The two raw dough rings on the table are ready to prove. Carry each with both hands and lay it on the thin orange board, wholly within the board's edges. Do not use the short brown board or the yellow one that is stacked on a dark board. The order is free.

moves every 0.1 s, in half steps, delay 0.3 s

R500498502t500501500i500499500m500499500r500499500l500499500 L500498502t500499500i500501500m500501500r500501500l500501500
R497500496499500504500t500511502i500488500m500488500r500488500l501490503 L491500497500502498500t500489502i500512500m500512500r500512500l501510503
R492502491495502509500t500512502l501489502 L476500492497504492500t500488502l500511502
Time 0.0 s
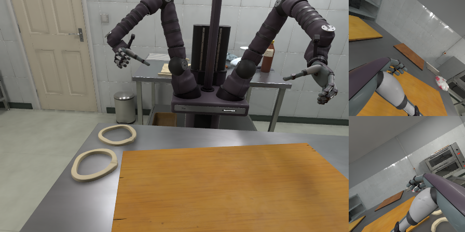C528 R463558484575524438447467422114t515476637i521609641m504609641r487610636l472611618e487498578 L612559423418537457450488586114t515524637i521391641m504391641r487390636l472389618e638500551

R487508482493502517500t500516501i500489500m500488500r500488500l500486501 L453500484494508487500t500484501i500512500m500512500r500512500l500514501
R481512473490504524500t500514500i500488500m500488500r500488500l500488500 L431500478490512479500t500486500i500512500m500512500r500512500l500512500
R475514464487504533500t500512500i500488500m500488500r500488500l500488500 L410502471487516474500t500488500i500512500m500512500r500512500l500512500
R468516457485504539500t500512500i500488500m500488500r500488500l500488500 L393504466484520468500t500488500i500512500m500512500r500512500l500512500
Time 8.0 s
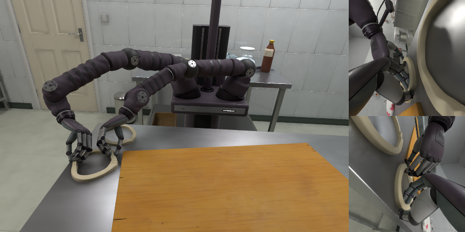C528 R414630406500577436599490488017t515521639i521552640m504553640r487548636l473551621e450558499 L443630416510574433596510525008t515471640i521446641m504449641r487451636l472449621e522576526

Rt500507500
Rt500507500
Rt501504499i500498499r500494500l500494500
Rt501506499i500495499m500498500r500493500l500493500
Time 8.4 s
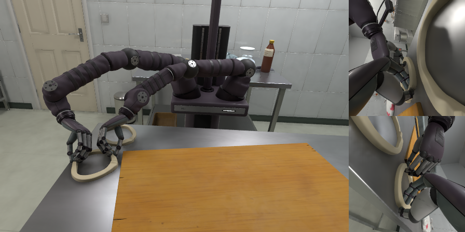C528 R414630406500577436599490488012t515526640i521552641m504552640r487552636l473555621e450558499 L443630416510574433596510525006t514469639i521447641m504449640r487454636l473451621e522576526

hold
hold
Rm500498500r500499500l500499500
R502496502r500499500l500499500 L502496502
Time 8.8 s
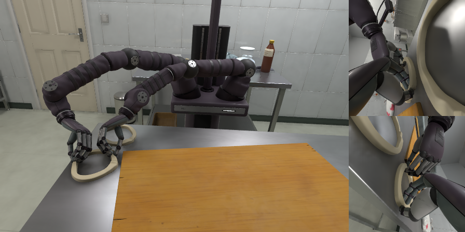C528 R414630406500577436599490488009t515529640i521552641m504552640r487547636l473550621e450558499 L443630416510574433596510525006t515469639i521447641m504450640r487454636l473451621e522576526

R502492502m500498499 L502490502
R502482502i499496499m500498499r500499500l500499500 L502482502
R502470502 L502470502
R503458504t500503499l500499500 L505460503
R503452504r500499500 L505452503
R502452502 L503452504
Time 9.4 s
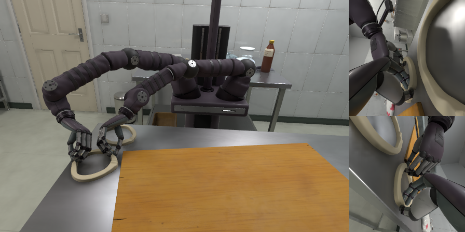C528 R414629406500577436599490488006t515530640i521551641m504549640r487544636l473547621e450557499 L443629416510574433596510525005t515469639i521448641m504450640r487454636l473451621e523575526

R504456501 L502456502
R502466502 L502468502
Ri500497499
Rt501502500
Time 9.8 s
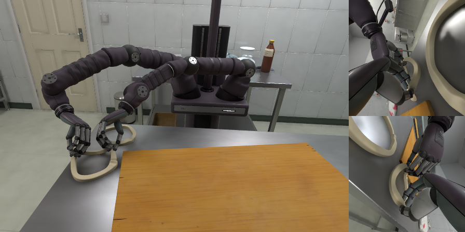C528 R414622406500577436599490488005t514530640i521551641m504549640r487543636l473546621e451554500 L443622416510574433596510525005t515469639i521448641m504450640r487454636l473451621e523570526

hold
R502496502
L503496504
R502494502 L503494504
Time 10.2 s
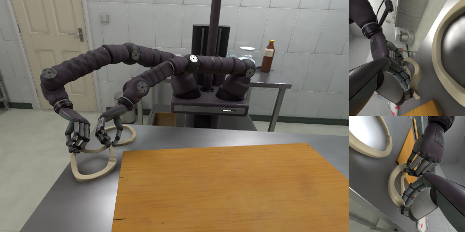C528 R414619406500577436599490488005t515529640i521550641m504548640r487543636l473546621e451553500 L443619416510574433596510525004t515468639i521448641m504450640r487454636l473451621e523569526

R504480501t500503499 L505480503i500503499
R504460501 L506460501m500501500
R508434499 L510434498
R510412496498502502500 L515412495e511460492
R519392491 L528392487500504500500e518442487
R527382483498504502500 L543382476502506502500
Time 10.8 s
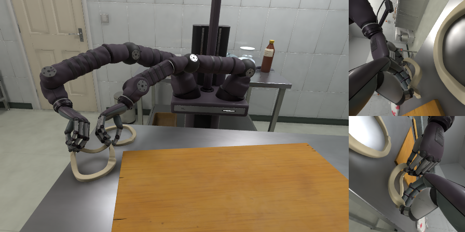C528 R414616406500577436599490488005t515530640i521550641m504548640r487543636l473546621e452551501 L444615416510574433596510525004t515468639i521448641m504450640r487454636l473451621e524566526

R546386472 L562386461504510501500
R564398460e540466487 L580400445506514501500
R581422451502502500500 L595422431506516499500l500501500
R592444445 L606442421506518501500
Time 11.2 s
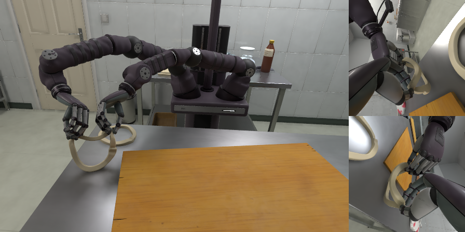C528 R417599404498576435599491486004t515530640i521550641m504548640r487543636l473546621e456542502 L448599413508574433597510523004t515468639i521448641m504451640r487454636l473451621e528554524

R598464442 L611462416504520501500
R600476442502500500500 L615474413503522504500
R601484442502502500500 L615484413499522506500
R603490439500504500500 L617490413493520509500e593478417
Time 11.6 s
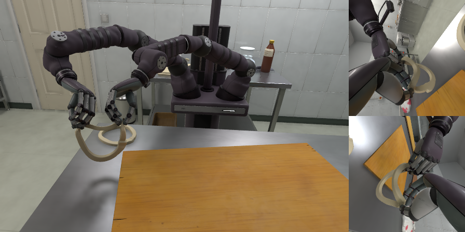C528 R430587395497577436599491485004t515530640i521550641m504548640r487543636l473546621e464537499 L463587402503576435598509515003t515468639i521448641m504451640r487454636l473452621e540541513

R603494439498506500500 L614496411488516510500
R605498439496506501500 L614500411484512511500
R605500437496506501500 L612502411481510509500t500498500
R604502435496506501500 L610504412483506509500
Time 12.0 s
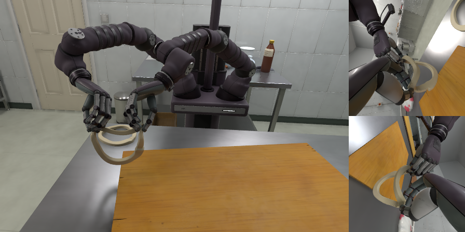C528 R446584385497577437598491484004t515530640i521550641m504548640r487543636l473546621e472535496 L481584386492575435599513503003t515468639i521448641m504451640r487455636l473452621e555536499

R599510438496504501500 L604510419489504504500
R588518448 L592522433494504501500r500501500
R570542480500498500500e533510480 L571542467500504498500
R547556514504496499500 L550560506503506495500t500499500
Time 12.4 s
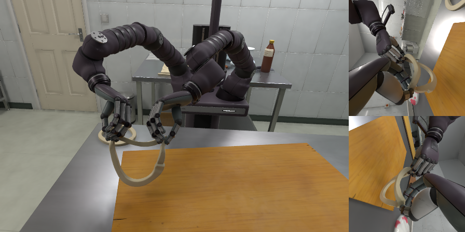C528 R463585374494576436598491480004t515530640i521550641m504548640r487543636l473546621e480535492 L498585371485568428598518496003t515468639i521448641m504451640r487455636l473452621e569537488

R529564550510494498500 L532562543511508494500
R519558572511492496500 L522558567519512491500
R515554585511490496500 L516552580525514490500e503474516
R515554589510492496500 L515552585526514487500i500502500
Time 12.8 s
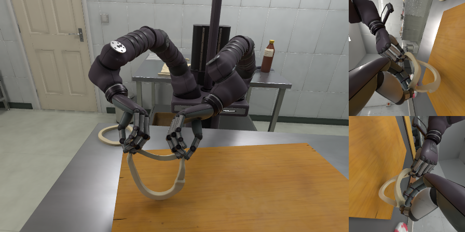C528 R473592371495577436598491481004t515530640i521550641m504548640r487543636l473546621e484534491 L510592366484568429598516494004t515468640i521449641m504451640r487455636l473452621e576538485

R515556589508494499500 L515554587523512490500
R515560585 L516558582517508493500l500501500
R513570573 L513568573
R510580557 L510578557506502497500
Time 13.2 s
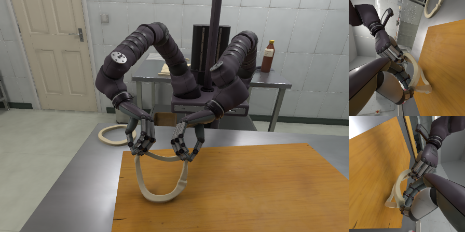C528 R476602384499580441598490485004t515530640i521550641m504548640r487543636l473546621e482527497 L512602379484578439599511488004t515469640i521449641m504451640r487455636l473452621e577533488

R506584523e493524481 L502584524
R507578491 L494578491
R503564471 L493564471
R502546467 L493546469
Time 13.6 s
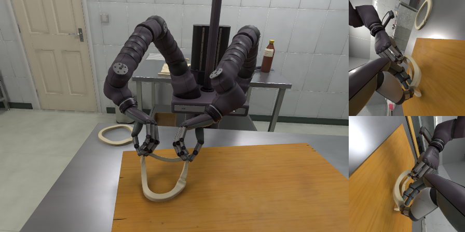C528 R478614395499581442599490486004t515531640i521550641m504548640r487543636l473546621e480525500 L514614390484581444599510486004t515469640i521449641m504451640r487455636l473453621e580530488

R500524478 L498526478
hold
hold
R502500500m500500501 L502500500
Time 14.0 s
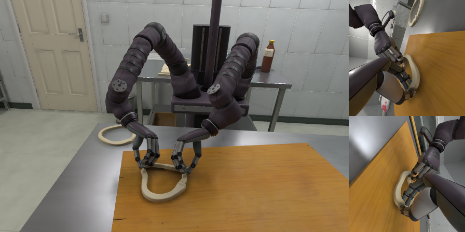C528 R478625391500582442599490486004t514531640i521550641m504548640r487543636l473546621e480532494 L512625386484582445599509486004t515469640i521449641m504451640r487455636l473453621e578539484

hold
hold
hold
Rt501501500i500499499m500502500r500502500l500501500 Lt500499500i500500499m500499501r500499500l500498500
Rt501496500i500505500m500508501r499509500l500507500 Lt500504500i500495499m500494501r500491500l500493500
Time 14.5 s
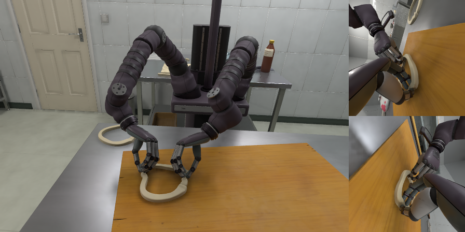C528 R478626390500582442599490486003t514531640i521550641m504547640r487543636l473546621e480533493 L512626385484582445599510486004t515469640i521449641m504451640r487455636l473453621e578540483

Rt501492500i500511500m500514501r500516501l499518500 Lt500509500i500490500m500488501r500483500l500483500
Rt500491500i500513500m500514500r500518500l500515500 Lt500510500i500489500m500487500r501488499l500487500
Rt500493500 Lr500489500
Rt500497500l500506500 Ll500494500
hold
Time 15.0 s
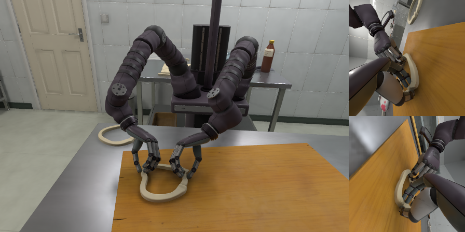C528 R478626390500582442599490486022t515523640i521560641m504560641r487559637l472561621e480533493 L512626385484582445599509486022t515477640i521440641m504440641r488441636l472439621e577540483

Lr500499500
hold
hold
hold
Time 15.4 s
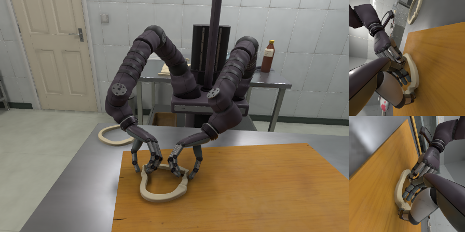C528 R478626390500582442599490486029t515520640i521564641m504564640r487564636l472567621e480533493 L512626385484582444599510486028t515480640i521437641m504436640r488436636l472433621e578540483

hold
R501482504t500495500i500505500m500505500r500506500l500505500 L503482504t500505500i500495500m500495500r500495500l500495500
R497464507t500492500i500508500m500508500r500509500l500508500 L501464506t500508500i500492500m500492500r500492500l500492500
R487442517 L498442514m500493500r500493500
R475430529t500496500 L492430526500502500500
R458426552502504500500 L478428547502504500500
R446432576504506499500 L463432565504508499500e482450546
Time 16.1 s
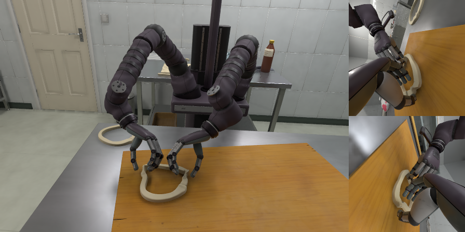C528 R477622391500582442599490486042t515514640i522571641m504571640r487572636l472574621e480531495 L512621386484582444599510486042t515486640i521429641m504429640r488429636l472426621e578537485

R438446596506510499500 L445446581506512499500
R432460609506514497500 L436460586506514497500
R430474614508518497500e484450574 L430474589508518497500
R433482617510520496500 L428482588508520497500
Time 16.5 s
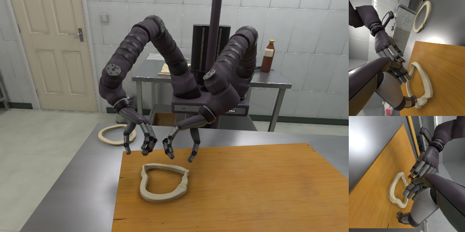C528 R469611401498582443598490483045t515512640i522572641m504572640r487573636l472575621e477521505 L506611395482582446598510482044t514487640i522429641m504428640r488428636l472425621e576528492

R435488619511520496500 L428490588510522496500
R435492619511522496500 L428494588511524496500
R433498619511522496500 L426498588511526496500
R435502619511522496500 L424502588512526498500
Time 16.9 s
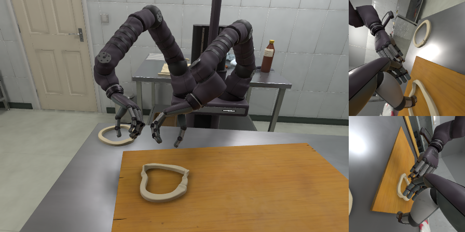C528 R457607420494585447595489472045t515512640i522572641m504572640r487573636l472575621e475513518 L494607409478585452596509472044t514487640i522429641m504428640r488428636l472425621e571525498

R435508619511520496500 L424506588510524498500
R435512619512520498500 L422510591510522498500
R439514614510518498500 L421514595508520497500e453512524
R443516605508516499500 L419518595508516497500e450512527
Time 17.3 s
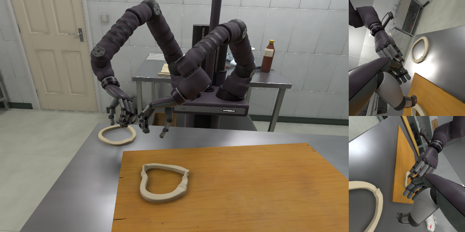C528 R445608440490588454591489459045t515512640i522572641m504572640r487573636l472575621e472508530 L481608424474588461591509459044t514487640i522429641m504428640r488428636l472425621e566526500

R451518592506512499500 L426518588506512499500e454510528
R457518579 L438518578504508499500
R466516561 L454516561
R476512547502502500500 L466512549
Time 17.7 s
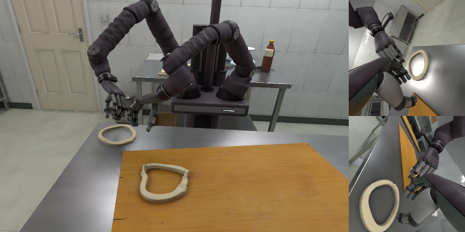C528 R436611456487590458587490451045t515512640i522572641m504572640r487573636l472575621e470506537 L469611438472590467587509451044t514487640i522429641m504428640r488428636l472425621e561527503

R485506529 L481506530
hold
hold
hold
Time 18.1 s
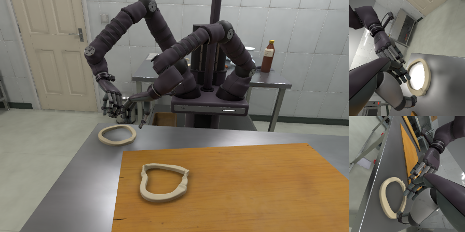C528 R430614467486591460585490449045t515512640i522572641m504572640r487573636l472575621e468506540 L461614448472591469586509449044t514487640i522429641m504428640r488428636l472425621e555527508

hold
R503512504 L501512506
R503528506 L499528508
R503546506 L498548511500502500500
R505558503 L497558509
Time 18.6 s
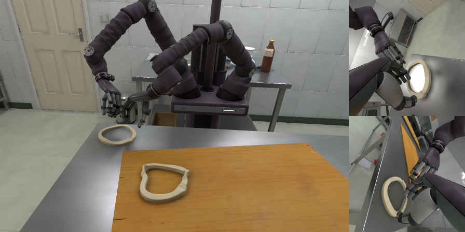C528 R429614467486591460585491449045t515512640i522572641m504572640r487573636l472575621e468506540 L460614449471591469586510449044t514487640i522429641m504428640r488428636l472425621e555527508

R505562503 L497562507
R505560503e484530452 L499560506
R503548504 L501548504
R502536502 L501536504
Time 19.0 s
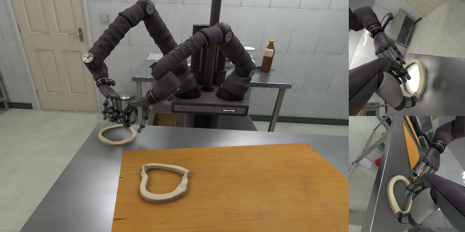C528 R430623468486591460585491449045t515512640i522572641m504572640r487573636l472575621e465509534 L459623450471591469585509449044t514487640i522429641m504428640r488428636l472425621e553531505

R502520502 L502520502
hold
L502504502t501501500
Lt502501500
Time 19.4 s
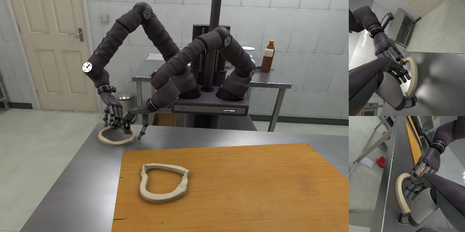C528 R430630468486591460585491449044t514513640i522572641m504572640r487573636l472575621e464513529 L459630450471591469585510449044t514487640i522429641m504428640r488428636l472425621e553534503

Rt502499500
R502502502500500498500
Lt503501500
hold
Rt502505501i499495500m500495500r500494500l500495500 Lt502496500i499505500m500505500r500505500l500505500
Lt501495500
Rt501505500i500495500m500495500r500494500l500495500 Li500505500m500505500r500505500l500505500
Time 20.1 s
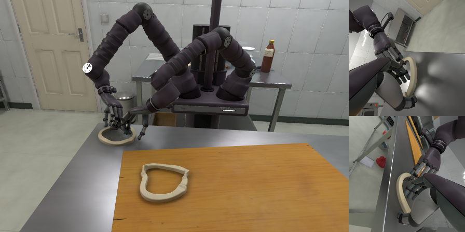C528 R430630468486591460585491449045t514512639i522572641m504572640r487573636l472575621e464513529 L459630450471591469585509449044t514488639i522429641m504428640r488428636l472425621e552534503

Rt502505500i500494500m500495500r500494500l500494500 Lt501496500i500505500m500505500r500505500l500505500
Ri500494500m500495500r500494500l500494500 Lt502496500i500505500m500505500r500505500l500505500
Rt502504500i500494500m500495500r500494500l500494500 Li500505500m500505500r500505500l500505500
Rt502505500i500494500m500495500r500494500l500494500 Lt502496500i500506500m500505500r500505500l500506500
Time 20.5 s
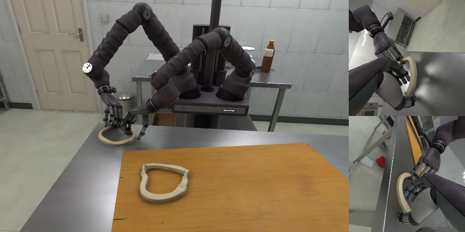C528 R430630468486591460585491449035t513516640i521565641m504565640r487565636l472568621e464513529 L459630450472591469585509449035t513484639i521435641m504435640r488434636l472431621e553534503

Rt502505500i500494500m500495500r500494500l500494500 Lt502495500i500506500m500505500r500505500l500506500
Rt502505500i500494499m500495500r500494500l500494500 Li500506499m500505500r500505500l500506500
Rt502506500i500493499m500495500r500495500l500495500 Lt501495500i500506499m500505500r500505500l500506500
R502502502t502506500m500495500 Lt501496500i500505500m500505500r500505500
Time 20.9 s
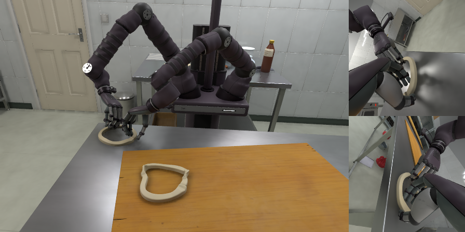C528 R430630468486591460585491449025t513519640i521558641m504559640r487557636l472560621e464513529 L459630450471591469585509449025t514482639i521442641m504441640r488441636l472439621e553534503

Rt502506500m500496500 Lt501495500m500504500r500504500
Rt502507500 Lt501495500
Rt502507500 Lt501495500
Rt502507500 Lt501494500
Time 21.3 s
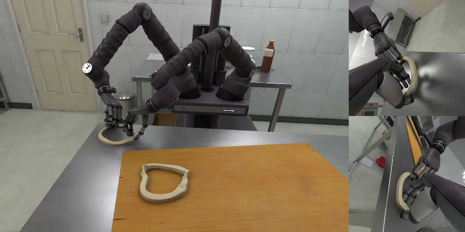C528 R430630468486591460585490449015t513523640i521553641m504552640r487552636l472555621e464513529 L459630450471591469585509449015t514477639i521447641m504448640r488447636l472445621e553534503

Rt502504499r500495500l500495500 Lt501494500
Rt502508498i500496499m500497499r500494500l500493500 Lt501494500
Rt502509498i500495499 Lt501497499i500503499m500501500r500506500l500506500
Lt501493498i500505498m500503499r500507500l500507500
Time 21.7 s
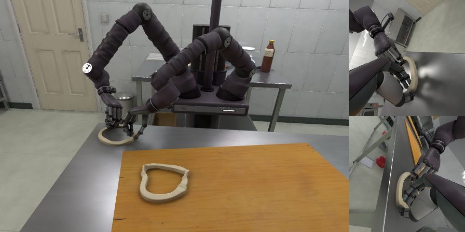C528 R430630468486591460585490449011t513527640i521553641m504552641r487551636l472554621e464513529 L459630450471591469585510449010t514473640i521447641m504449640r488448636l472445621e553534503

Lt501492498i500506498
Rt502507498m500497499r500499500
Ri499496498 Lt501494499
R501500504 L502500502
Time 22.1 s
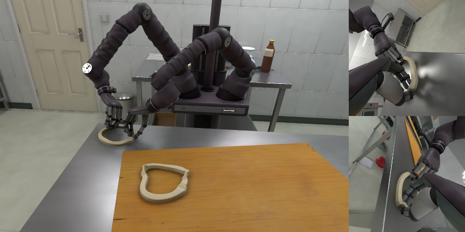C528 R430630468487591460585490449006t514530639i521552641m504551640r487546636l472548621e464513529 L459630450471591469585510449006t514470639i521449640m504450640r488455636l472452621e553534503

R501494504 L502494502l500501500
R500484502i500496499 L502486500t501494499r500501500
R502472500t501504499i500497499 L502474500
R499462496t501502500i500498500 L499462496t501497499i499503499m500502500
R496452490m500499500 L497452492t501497499l500501500
R494452489m500499500l500499500 L494452489
